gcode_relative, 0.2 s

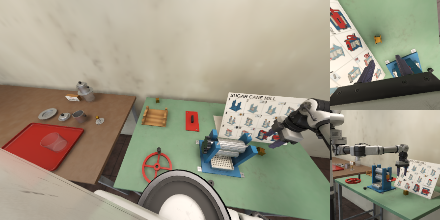R 661 -388 168, -1 3 -100, -100 3 1, 58. Base. Camera 245 25 670, 64 22 -73, 32 -95 0

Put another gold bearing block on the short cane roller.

G91 G1 X10.3 Y-23.4 Z-36.6 A-0.8 B-0.1 C-1.7 S58.3
